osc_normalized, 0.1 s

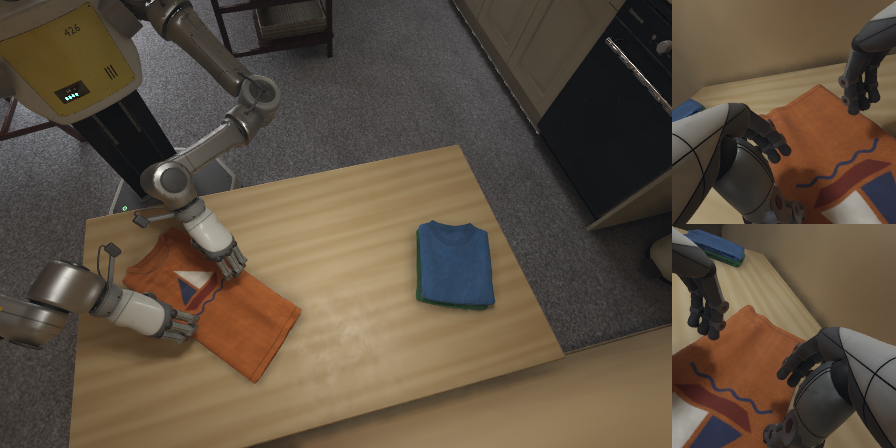R 731 -168 77, -3 19 -98, 95 32 3, 53, tips 13 16 134, 25 86 135, 7 86 135, -11 86 132. L 696 -40 77, 7 -17 -98, -98 -20 -3, 54, tips 13 -15 134, 25 -86 136, 6 -86 135, -11 -86 131. Base. Camera 1093 -34 871, -33 31 -89, 68 73 0

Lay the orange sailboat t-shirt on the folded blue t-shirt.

[-0.002, -0.001, -0.016, 0.000, 0.000, 0.000, -0.03, 0.000, 0.000, 0.000, 0.000, 0.000, 0.000, 0.000, 0.000, 0.000, 0.000, 0.000, 0.000, 0.000, 0.001, -0.019, 0.000, 0.000, 0.000, -0.05, 0.000, 0.000, 0.000, 0.000, 0.000, 0.000, 0.000, 0.000, 0.000, 0.000, 0.000, 0.000, 0.000, 0.000, 0.000]
